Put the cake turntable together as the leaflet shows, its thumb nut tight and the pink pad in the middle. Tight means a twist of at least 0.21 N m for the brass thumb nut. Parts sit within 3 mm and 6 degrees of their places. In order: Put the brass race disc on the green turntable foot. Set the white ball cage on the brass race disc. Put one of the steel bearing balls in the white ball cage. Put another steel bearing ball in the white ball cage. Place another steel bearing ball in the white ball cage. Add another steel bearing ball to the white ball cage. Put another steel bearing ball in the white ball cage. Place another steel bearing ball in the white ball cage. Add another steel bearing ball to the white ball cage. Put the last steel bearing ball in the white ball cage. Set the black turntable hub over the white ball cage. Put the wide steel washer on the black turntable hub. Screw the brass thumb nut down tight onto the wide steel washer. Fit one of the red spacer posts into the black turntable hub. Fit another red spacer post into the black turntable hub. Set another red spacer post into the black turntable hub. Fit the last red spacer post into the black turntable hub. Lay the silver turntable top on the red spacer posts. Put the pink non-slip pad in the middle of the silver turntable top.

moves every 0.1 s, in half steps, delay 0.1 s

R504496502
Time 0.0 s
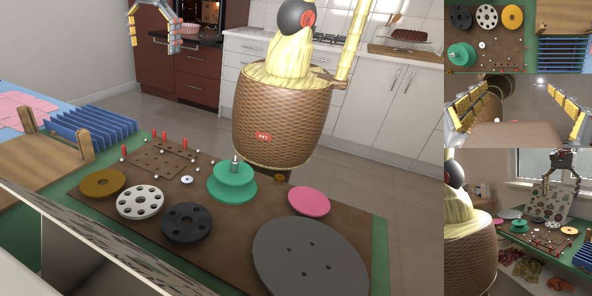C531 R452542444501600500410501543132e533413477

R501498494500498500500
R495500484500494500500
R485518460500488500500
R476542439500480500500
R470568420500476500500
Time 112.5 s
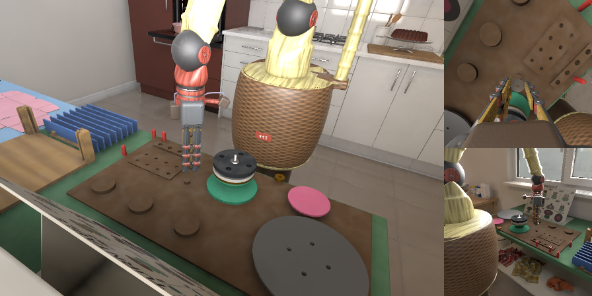C531 R487594392500600500477500597032e522436438

R589418496
R598446496501498498500
R591470495
R573492499
R553504499
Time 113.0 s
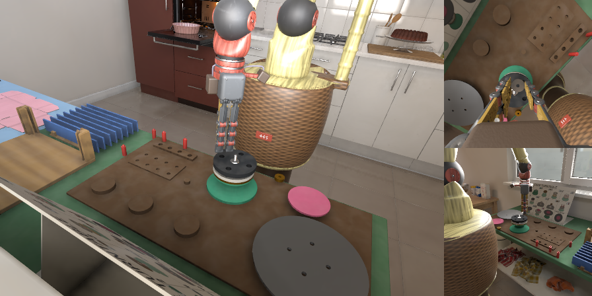C531 R508582391500600500476500597032e537426444

R537512499
R524514502
R515512501
R507510504
R503506504
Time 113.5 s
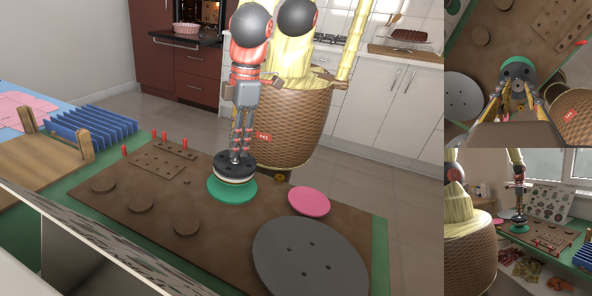C531 R515586391501600500476500597032e539427442

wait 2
R499496502
hold
R499498502
R499500502
R499506502
R499514502
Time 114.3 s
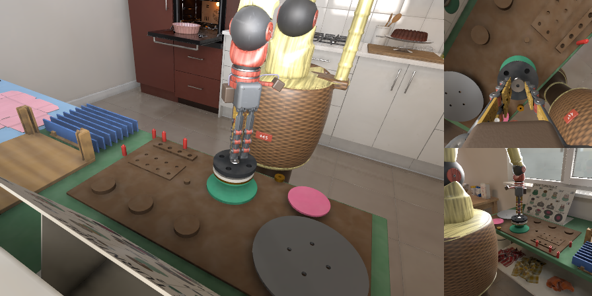C531 R515586391501600500476500597032e539428441

R499518502
R499518502
R499514502
R501510503
hold
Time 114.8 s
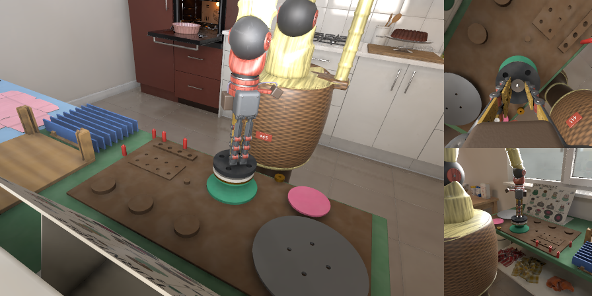C531 R515591391501600501476500597032e537431438

hold
hold
R499498502500500500510
R499498502500500500509
hold
hold
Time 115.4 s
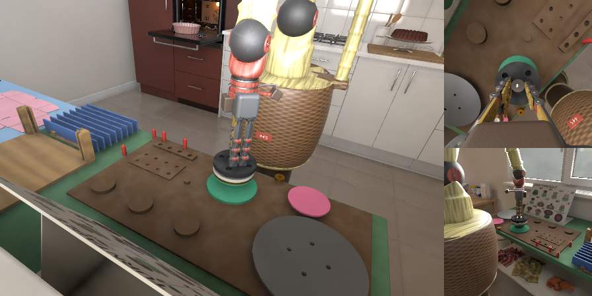C531 R515592391501600501476500597038e537431437

hold
hold
R503492504500496500500
R508482507500488500500
R520474509500468500500
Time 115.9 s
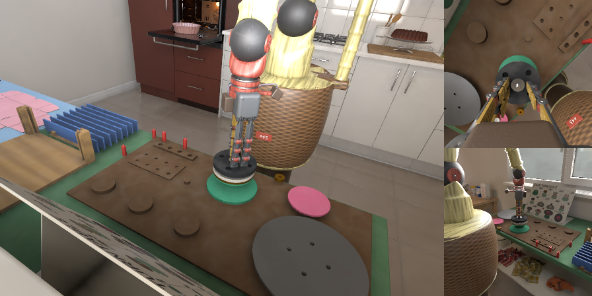C531 R515591391501600501473499596042e538430439

R538472514500444500500
R556476519500424500500
R566482520500410500500
R570494522500402500500
R570504522501400498500
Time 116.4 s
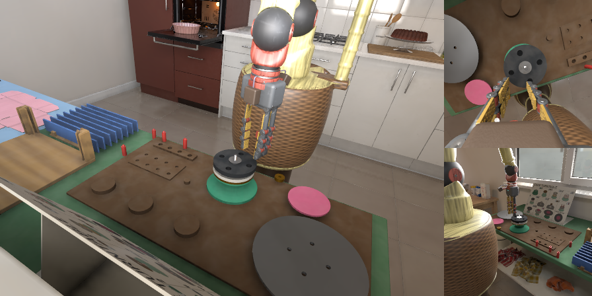C531 R529586395500600500419499558042e546425444

R572516523501400498500
R571526520501400498500
R564538521501408498500e522518464
R553550520501422498500
R541558513499442497500
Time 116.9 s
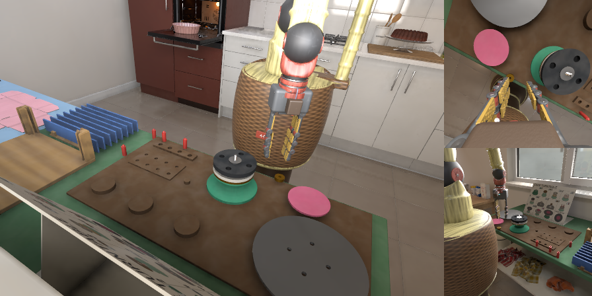C531 R546594400499600502402500480042e553428439

R528564511499460497500
R517556507498474499500
R508542507500486500500
R503526504
R501514503
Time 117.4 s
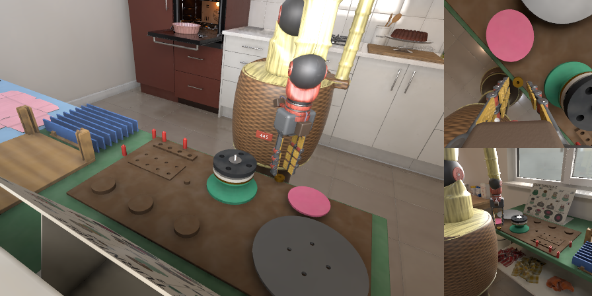C531 R550608401500600502409501459042e554437428

R499506502
hold
R499498502
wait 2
R499500502498500499500
R499506502
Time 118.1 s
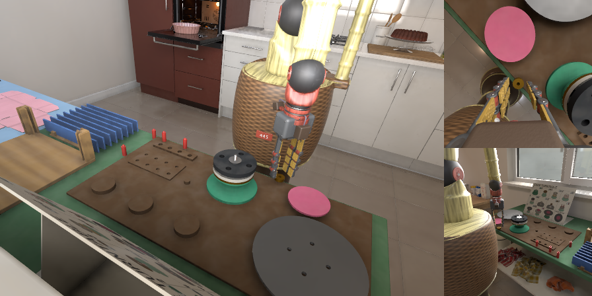C531 R550609401500600501409501459042e554438427

R498514504498500499500
R499518502
R499516502
R499510502
hold
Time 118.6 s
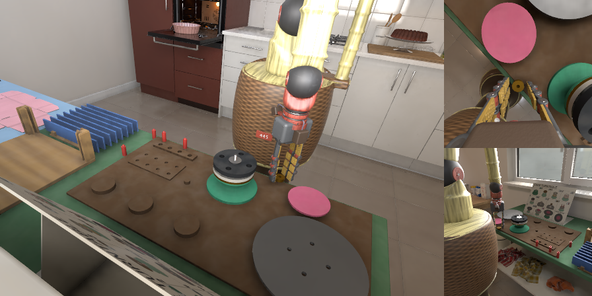C531 R550613401500600501409501459042e553442424

hold
hold
R499498502500500500474
hold
hold
hold
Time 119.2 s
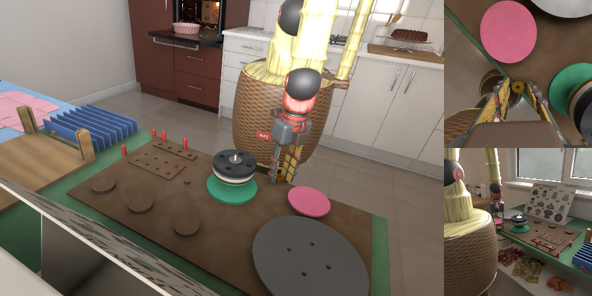C531 R550614401500600501409501459041e553442424

hold
hold
hold
hold
hold
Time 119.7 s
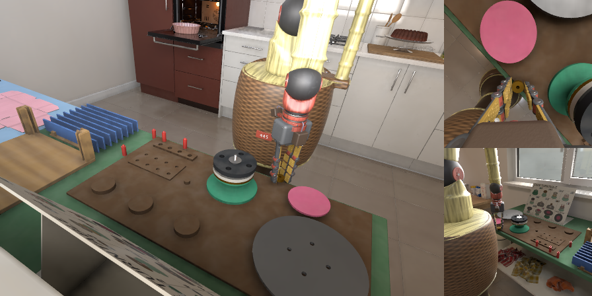C531 R550614401500600501409501459028e553442424

hold
R501484503
R498466504500496500500
R488440501499484502500
R475420496500466500500
R456412490500440500500
R440418486500418500500
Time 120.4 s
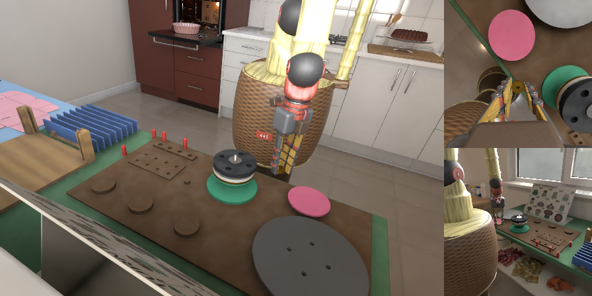C531 R547601400500600500417500444028e552431435

R432432483502404501500
R430444483501402503500
R431456481501400503500
R432464483501400503500
R432470483501402503500
